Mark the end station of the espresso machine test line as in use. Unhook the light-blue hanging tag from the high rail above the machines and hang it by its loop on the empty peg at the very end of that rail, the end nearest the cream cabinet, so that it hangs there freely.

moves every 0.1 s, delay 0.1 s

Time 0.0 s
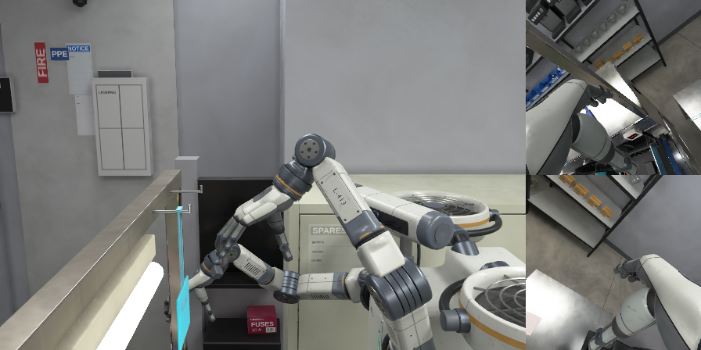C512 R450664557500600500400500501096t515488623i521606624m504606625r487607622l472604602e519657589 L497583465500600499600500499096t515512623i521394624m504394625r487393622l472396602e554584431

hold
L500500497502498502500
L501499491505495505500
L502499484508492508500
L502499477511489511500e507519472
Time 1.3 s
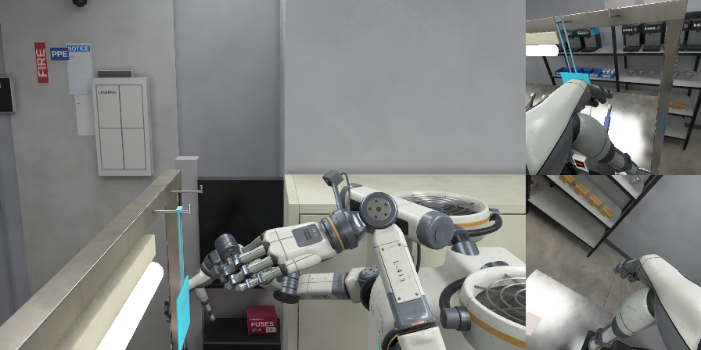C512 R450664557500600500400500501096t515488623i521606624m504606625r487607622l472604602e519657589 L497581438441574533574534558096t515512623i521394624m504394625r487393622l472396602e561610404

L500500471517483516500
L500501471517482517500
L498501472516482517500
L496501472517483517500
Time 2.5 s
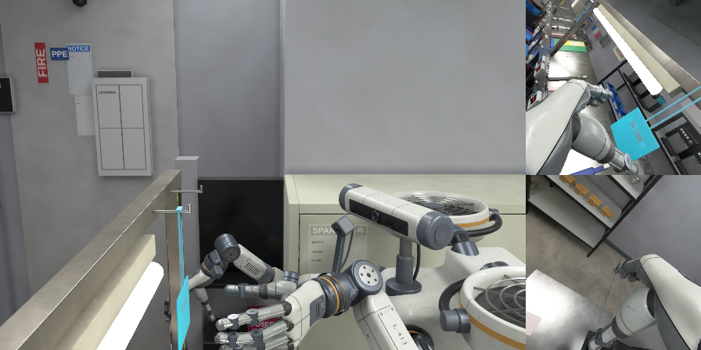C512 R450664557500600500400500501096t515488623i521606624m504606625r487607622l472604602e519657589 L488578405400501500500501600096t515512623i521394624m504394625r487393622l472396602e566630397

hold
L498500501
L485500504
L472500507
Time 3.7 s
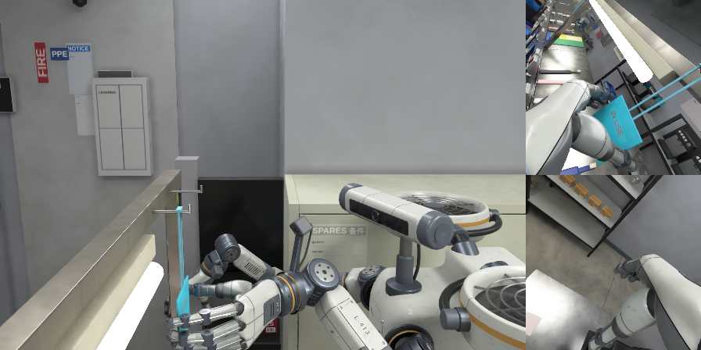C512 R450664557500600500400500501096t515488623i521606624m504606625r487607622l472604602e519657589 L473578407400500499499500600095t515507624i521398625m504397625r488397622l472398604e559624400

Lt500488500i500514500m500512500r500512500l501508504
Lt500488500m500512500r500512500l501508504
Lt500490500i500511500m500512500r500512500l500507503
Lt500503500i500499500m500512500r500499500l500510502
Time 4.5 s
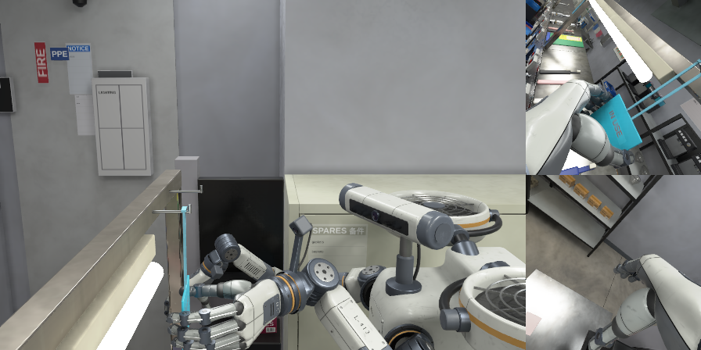C512 R450664557500600500400500501096t515488623i521606624m504606625r487607622l472604602e519657589 L473578407400500499499500600072t515498625i521410626m504411625r487409622l472411609e559624400

Li500510500r500503500
Lt500487500
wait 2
L500495500
L501490500
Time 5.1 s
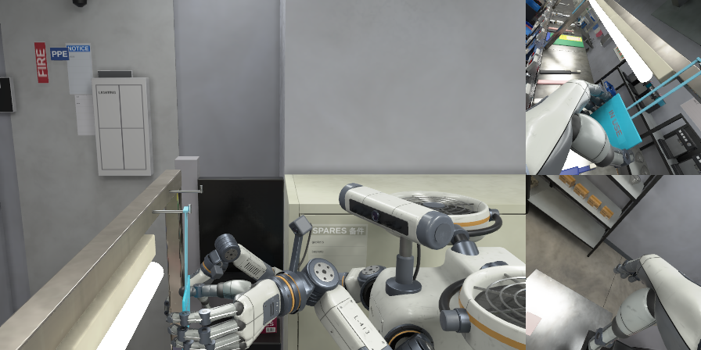C512 R450664557500600500400500501096t515488623i521606624m504606625r487607622l472604602e519657589 L473578407400500499499500600070t516497625i521411625m504413625r487410621l472411609e559624400

L503488500
L505489500
L508492500
L511496500
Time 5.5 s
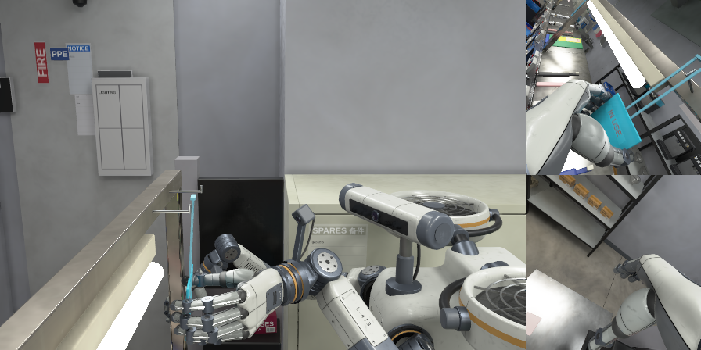C512 R450664557500600500400500501096t515488623i521606624m504606625r487607622l472604602e519657589 L474574407400500499499500600070t516497625i521411625m504413625r487410621l472411609e558622400

L513498502
L513499505
L510500518
L508500532
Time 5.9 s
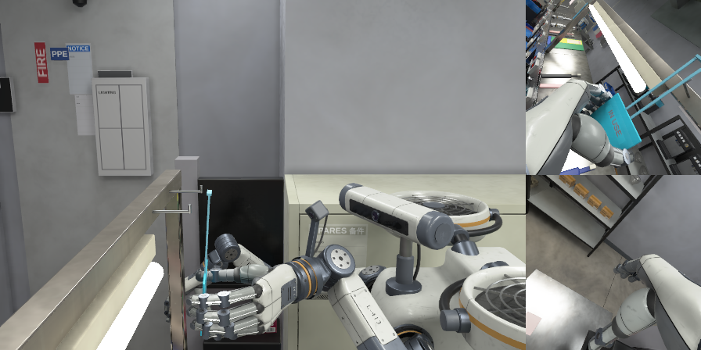C512 R450664557500600500400500501096t515488623i521606624m504606625r487607622l472604602e519657589 L480573409400500499499500600070t516497625i521411625m504413625r487410621l472411609e560622400

L505500544
L503500550e484475514
L501500544e485475515
L500500533e487481513
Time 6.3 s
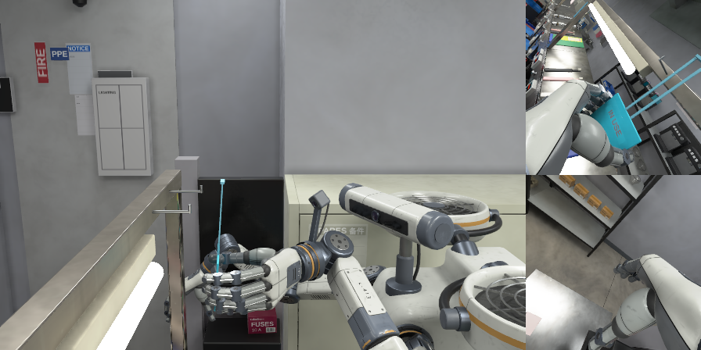C512 R450664557500600500400500501096t515488623i521606624m504606625r487607622l472604602e519657589 L482573428400500499499500600070t516497625i521411625m504413625r487410621l472411609e554615404

L500501518
hold
hold
hold
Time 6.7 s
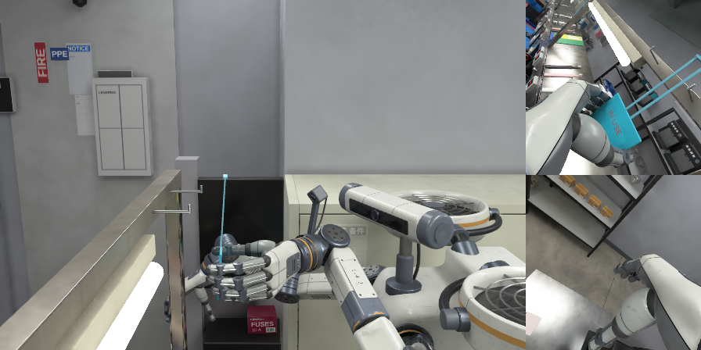C512 R450664557500600500400500501096t515488623i521606624m504606625r487607622l472604602e519657589 L482573434400500499499500600070t516497625i521411625m504413625r487410621l472411609e551610408

L499499500499504496500
L498499500498507493500
L492499499498505494500
L485500500
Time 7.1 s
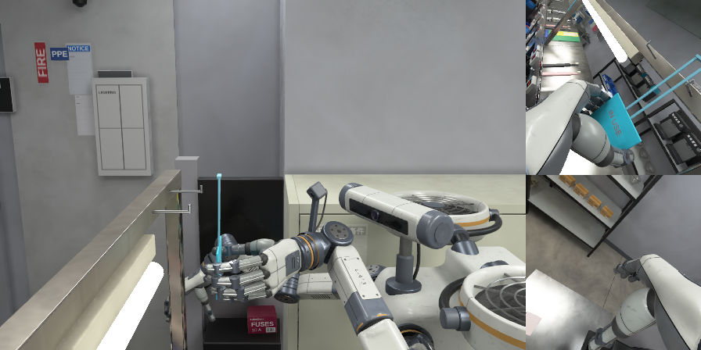C512 R450664557500600500400500501096t515488623i521606624m504606625r487607622l472604602e519657589 L481573434400506505505502600070t516497625i521411625m504413625r487410621l472411609e552610407

L481502501
L481502501
L484503500
L487504500
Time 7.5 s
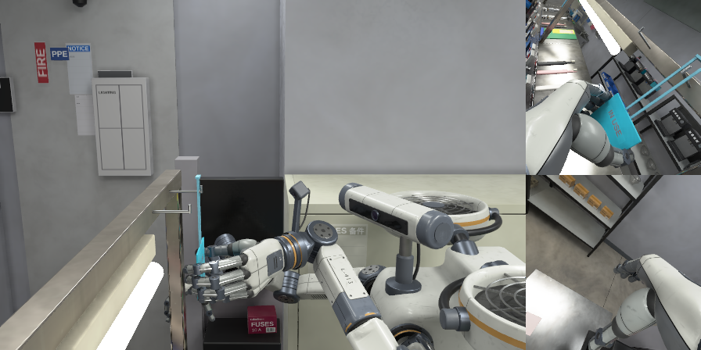C512 R450664557500600500400500501096t515488623i521606624m504606625r487607622l472604602e519657589 L474574435400508506506502600070t516497625i521411625m504413625r487410621l472411609e549610408

L490507500
L493509500
L496509500
L499507500
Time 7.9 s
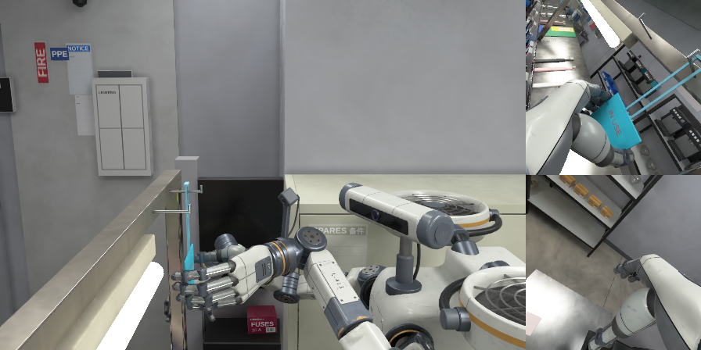C512 R450664557500600500400500501096t515488623i521606624m504606625r487607622l472604602e519657589 L470577435400508506506502600070t516497625i521411625m504413625r487410621l472411609e547611409

L500504500
L500502500
hold
L500501500
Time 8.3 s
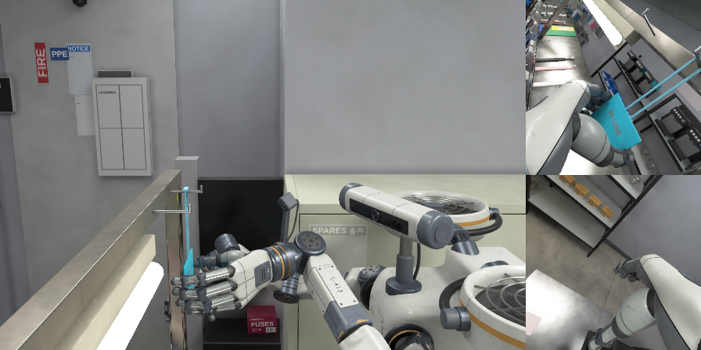C512 R450664557500600500400500501096t515488623i521606624m504606625r487607622l472604602e519657589 L470578435400508506506502600070t516497625i521411625m504413625r487410621l472411609e547612408

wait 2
Lt500490500i499506500
Lt500497500i500502500r500501500l500501500
Lt500501500i500499500m500499500r500499500l500499500
Lt500503500i500497500m500496500r500496500
Lt500504500i500495500m500494500r500494500l500497499
Lt499514498i500484499m500482500r500488500l499485493
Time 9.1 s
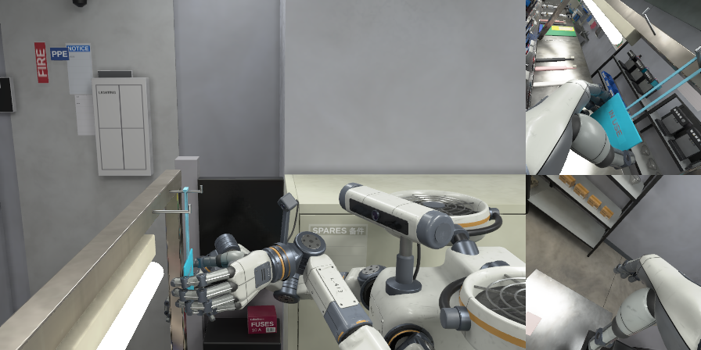C512 R450664557500600500400500501096t515488623i521606624m504606625r487607622l472604602e519657589 L470579435400508506506502600075t516500624i521409625m504410625r487407622l472410609e547612408

Li500488500r500487500
Lt499509499l499488494
Li500499500
hold
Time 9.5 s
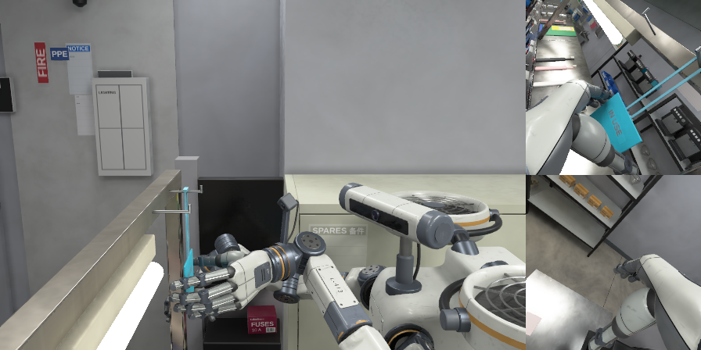C512 R450664557500600500400500501096t515488623i521606624m504606625r487607622l472604602e519657589 L470579435400508506506502600096t515513623i521397625m504394626r487394622l472397603e547612408

L501500500
L506499500e505498499
L512499499i500499500e508499497
L523498499e511501495
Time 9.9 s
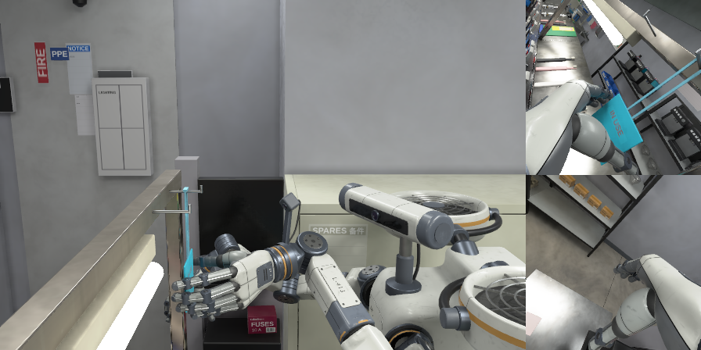C512 R450664557500600500400500501096t515488623i521606624m504606625r487607622l472604602e519657589 L471578435400508506506502600096t515513623i521395624m504394625r487393622l472398604e548612408

L531498499e513502494
L537497499e515503493
L537497498e515503494
L532497499
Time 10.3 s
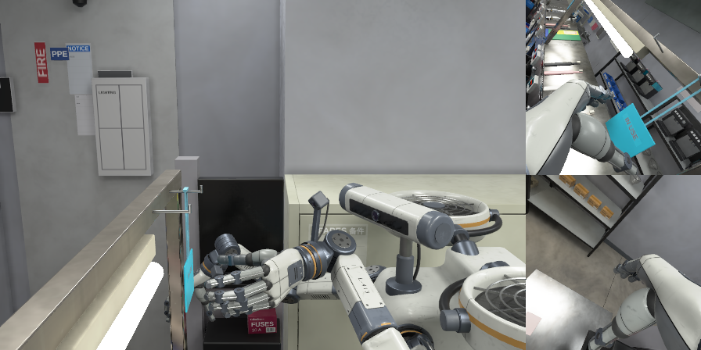C512 R450664557500600500400500501096t515488623i521606624m504606625r487607622l472604602e519657589 L485577434400507506506502600096t515513623i521395625m504394625r487393622l472398603e553613405

L523498499
L511499500
L503500500
hold
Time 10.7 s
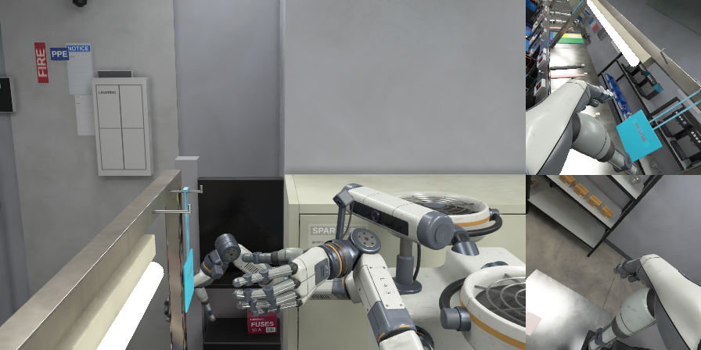C512 R450664557500600500400500501096t515488623i521606624m504606625r487607622l472604602e519657589 L493577433400508506506502600096t515513623i521395625m504394625r487393622l472397603e557614404

hold
hold
hold
hold
